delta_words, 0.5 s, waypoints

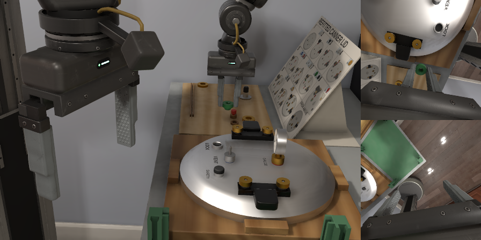R -88 232 393, 0 100 0, -50 0 -86, 110. L 126 422 999, -1 100 0, -100 -1 5, 27. Base. Camera 567, 1 43 90, 100 -2 0

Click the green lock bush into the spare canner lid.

R right 0 L left 29 down 2 near 99 close 9 B500500500
